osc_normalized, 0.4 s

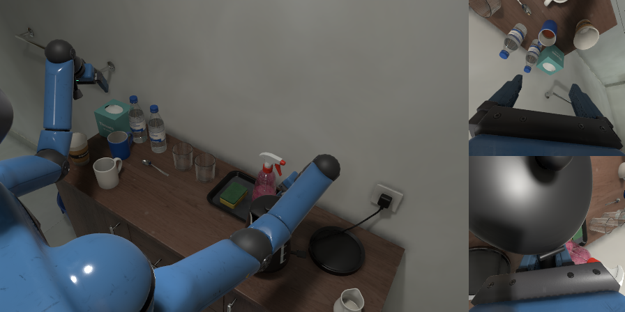R 701 -188 185, -7 46 -89, 8 89 45, 28. L 636 527 363, 48 27 -84, -57 82 -6, 94. Camera -27 -468 1059, 63 39 -67, 55 -83 4

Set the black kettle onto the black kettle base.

[0.080, -0.297, 0.048, -0.010, 0.009, -0.406, 1.00, 0.000, 0.000, 0.000, 0.000, 0.000, 0.000, -1.00]
